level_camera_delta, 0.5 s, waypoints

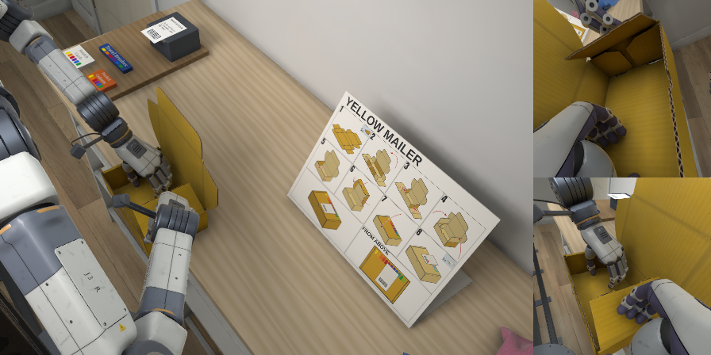R -235 937 651, -45 89 8, 22 2 98, 53, tips 15 13 124, 21 80 126, 4 82 125, -12 82 122, -26 82 111. L -292 1030 827, 0 100 0, -88 0 48, 48, tips 15 -17 124, 21 -82 125, 4 -79 125, -13 -82 122, -27 -84 109. Base. Camera 1907, 0 77 64, 100 0 0

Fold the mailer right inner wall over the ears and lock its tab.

R508525529506427455499t499500500i500500500m500499500r500499500l499501499 L495510503501500503504t500503501i500501500m500497501l500500500 B500500500
